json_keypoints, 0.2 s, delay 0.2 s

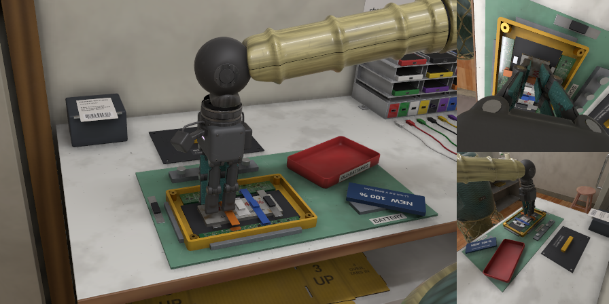R 632 50 47, -1 1 -100, 100 0 -1, 19. Camera -31 285 513, 82 -31 -47, -33 -94 5
{"arm": {"points": [633.1, 49.4, 166.7, 612.9, 50.0, 46.8, 651.6, 50.2, 46.5]}}

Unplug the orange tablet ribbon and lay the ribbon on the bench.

{"arm": {"points": [658.3, 90.8, 182.3, 642.1, 91.4, 62.3, 673.3, 91.5, 62.2]}}
